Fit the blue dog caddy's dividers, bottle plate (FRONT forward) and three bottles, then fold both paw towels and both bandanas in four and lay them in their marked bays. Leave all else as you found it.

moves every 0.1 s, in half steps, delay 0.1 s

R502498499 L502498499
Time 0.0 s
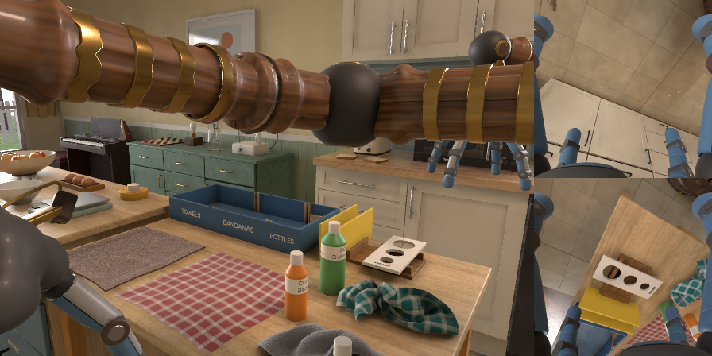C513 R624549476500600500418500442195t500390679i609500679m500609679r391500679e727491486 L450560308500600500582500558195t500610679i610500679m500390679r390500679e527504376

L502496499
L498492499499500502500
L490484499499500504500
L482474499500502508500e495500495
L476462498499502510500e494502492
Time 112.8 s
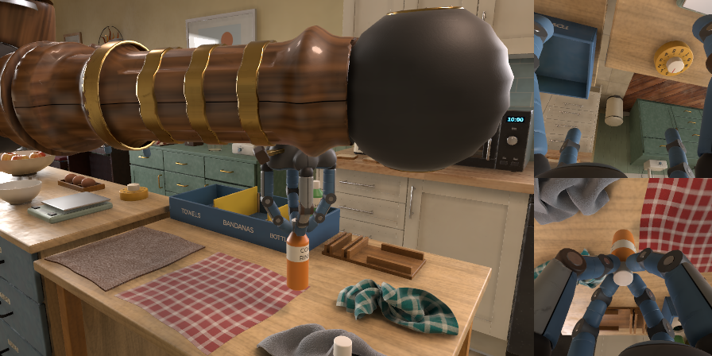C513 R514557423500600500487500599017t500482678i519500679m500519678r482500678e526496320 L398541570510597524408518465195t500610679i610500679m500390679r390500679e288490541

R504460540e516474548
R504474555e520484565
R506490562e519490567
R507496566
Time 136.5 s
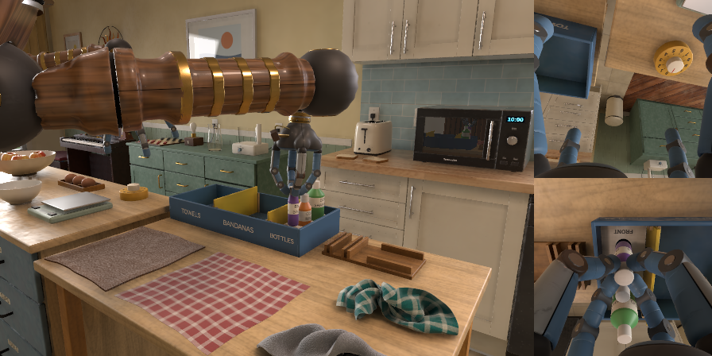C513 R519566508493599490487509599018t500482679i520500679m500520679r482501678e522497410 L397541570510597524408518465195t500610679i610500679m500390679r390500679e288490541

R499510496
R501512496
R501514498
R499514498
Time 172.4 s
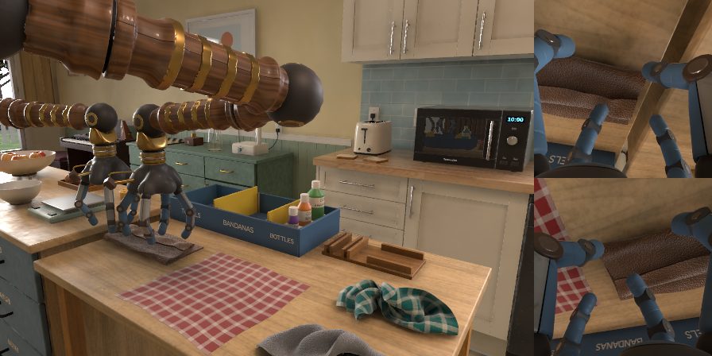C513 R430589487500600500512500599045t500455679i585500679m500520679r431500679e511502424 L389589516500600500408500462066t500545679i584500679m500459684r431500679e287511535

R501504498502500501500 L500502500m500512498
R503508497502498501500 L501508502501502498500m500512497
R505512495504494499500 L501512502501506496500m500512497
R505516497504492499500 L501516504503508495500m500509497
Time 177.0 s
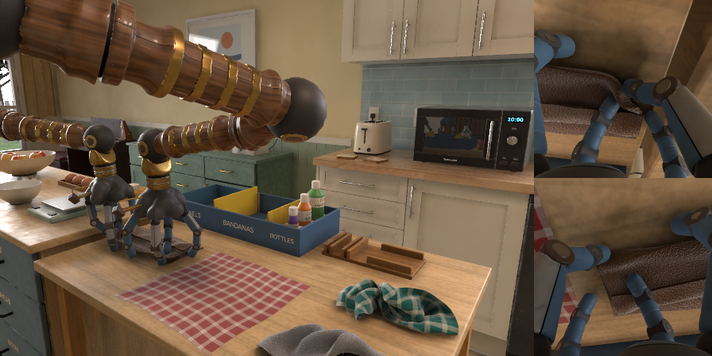C513 R433603488500600507499493600035t500465681i585500679m500519679r431500679e512508419 L390603521508600502404508475008t500509676i585500679m500481678r442500679e282516531

Lt500508502r495499501
Lt500511504r494499501
hold
Lr496501500
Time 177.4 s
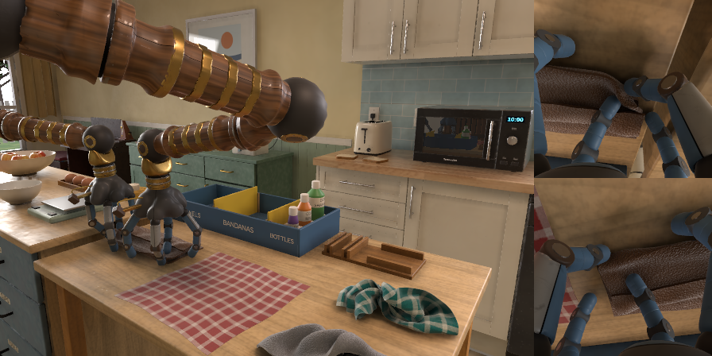C513 R433603488500600508499492600035t500465681i585500679m500519679r431500679e512508419 L390603520508600502404509475017t500518678i585500679m500481678r439499679e282516531

Lt500500499r498502499
Rt500506498m500492499 Lt500501501r499503499
Rt500511500m500486492 Lt500501501r501504499
Rm500486492 Lr501505499
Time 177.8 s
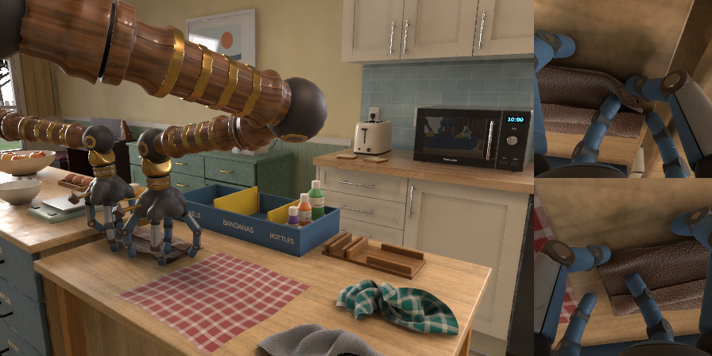C513 R433603488500600508499492600025t500470680i585500679m500515678r431500679e512508419 L390603520508600502404509475018t500519679i585500679m500482678r440500678e282516531

Rt500506501m500486492 Lr502505499
Rt500503501m500488493 Lr501504500
Rm500489493 Lr499502502
Rm500491494 Lr498499502
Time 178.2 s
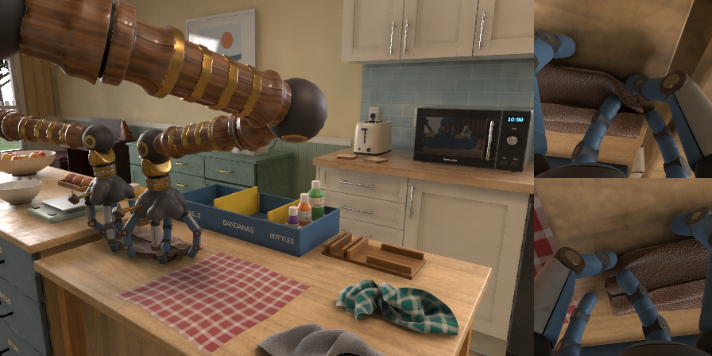C513 R433603488500600508499492600003t500476681i585500679m500498668r431500679e512508419 L390603520508600502404509475018t500520679i585500679m500482678r442503678e282516531

Lr497497502
Lr496495502
Lr495495501
Lr497497499
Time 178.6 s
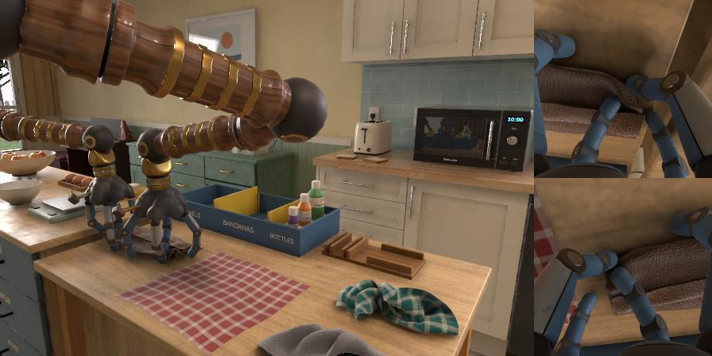C513 R433603488500600508499492600000t500477682i585500679m500493665r431500679e512508419 L390603520508600502404509475019t500520679i585500679m500481678r439498681e282516531

Lr499500498
Lr500503498
Lt500488498m500507500r501507498
Lt500483494m500513493r503509498
Lm500514492r503509498
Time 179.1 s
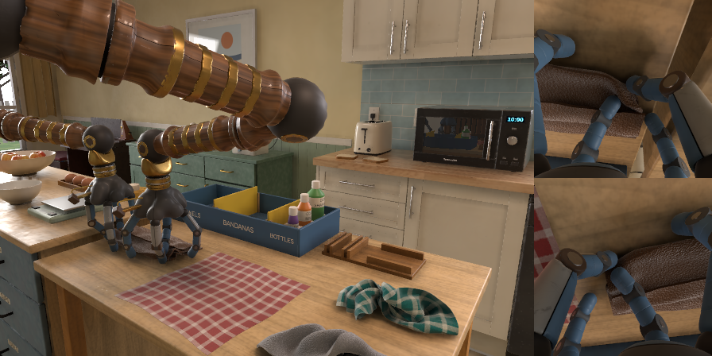C513 R433603488500600508499492600000t500477682i585500679m500493665r431500679e512508419 L390603520509600502404509475011t500514678i585500679m500483679r440500678e282516531

Lt500492495m500514492r502507500
Lm500514492r500503502
Lr500498502
Lr499494503
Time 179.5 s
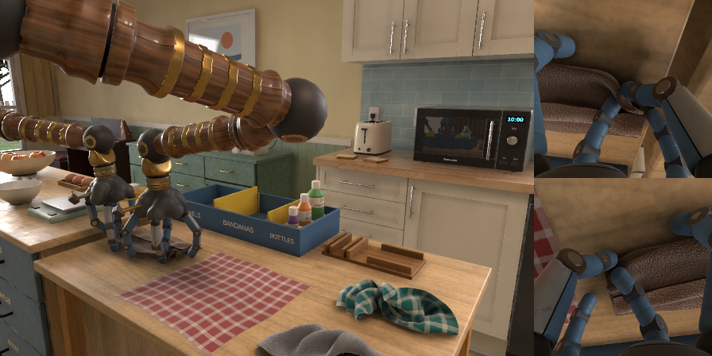C513 R433603488500600508499492600000t500477682i585500679m500493665r431500679e512508419 L390603520508600502404509475005t500510677i585500679m500486677r443504678e282516531

Lr496490502
Lr496493501
Lr497499499
Lr497503498
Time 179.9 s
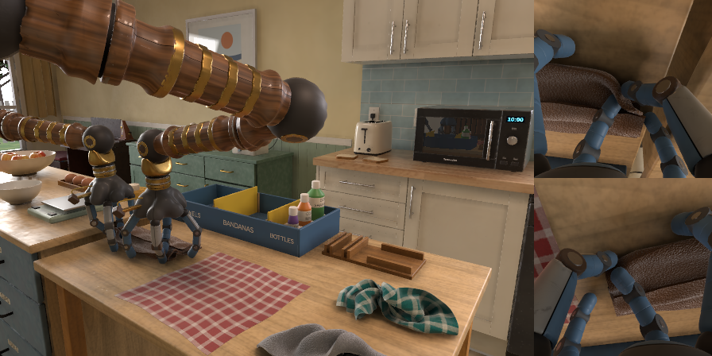C513 R433603488500600508499492600000t500477682i585500679m500493665r431500679e512508419 L390603521508600502404509475005t500510677i585500679m500486677r440496680e282516531

Lr500504499
hold
Rt500491499m500509508 Lr501505500
Rm500510506 Lr501506501
Rt500491499m500509505 Lr500506501
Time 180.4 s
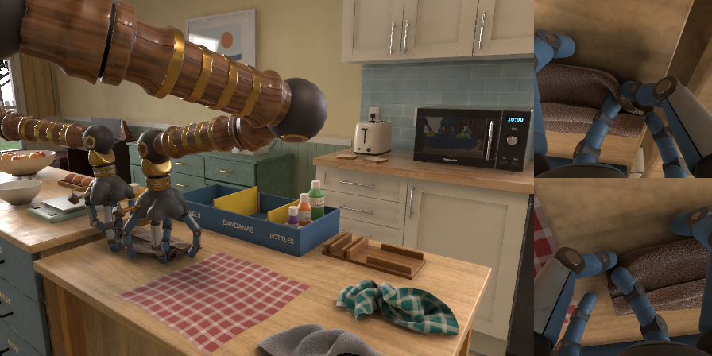C513 R433603488500600508499492600003t500475680i585500679m500497668r431500679e512508419 L390604520508600502404509475004t500510677i585500679m500486677r441500679e282516531

Rt500491498m500508503
Rt500491498m500509504 Lr497503500
Rt500490498m500510504 Lr495500500
Rt500484501m500510504 Lr494498499
